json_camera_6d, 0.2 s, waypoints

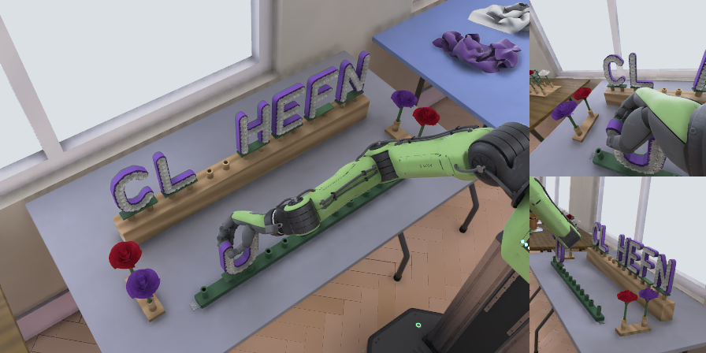R -91 173 1256, -52 77 36, -61 -63 48, 24, tips 17 25 124, 22 64 125, 4 64 125, -12 61 122. Base. Camera 2055, 1 -62 -79
{"arm": {"position": [-0.091, 0.173, 1.256], "rotation": [-0.597, -0.036, -0.802, -0.607, -0.633, 0.480], "gripper": 0.024, "thumb": [0.017, 0.025, 0.124], "index": [0.022, 0.064, 0.125], "middle": [0.004, 0.064, 0.125], "ring": [-0.012, 0.061, 0.122]}, "base": [0.000, 0.000, 0.000]}

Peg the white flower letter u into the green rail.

{"arm": {"position": [-0.090, 0.175, 1.257], "rotation": [-0.610, -0.030, -0.792, -0.600, -0.635, 0.487], "gripper": 0.024, "thumb": [0.017, 0.024, 0.124], "index": [0.023, 0.066, 0.125], "middle": [0.004, 0.066, 0.125], "ring": [-0.012, 0.062, 0.122]}, "base": [0.000, 0.000, 0.000]}
